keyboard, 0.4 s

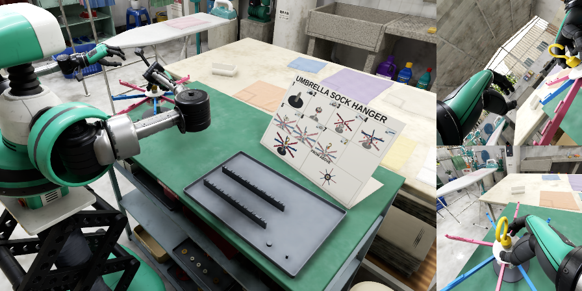R -270 574 1167, -51 75 42, 64 1 77, 45, tips 15 17 124, 24 77 125, 6 76 125, -10 40 66, -21 39 59. L -430 504 1282, 67 52 53, -58 81 -7, 18, tips 15 -30 125, 24 -63 125, 6 -63 125, -10 -40 66, -21 -39 60. Base. Camera 1578, 0 61 80, 100 0 0

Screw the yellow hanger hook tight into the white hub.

R> r2 w2 q23 L> x1
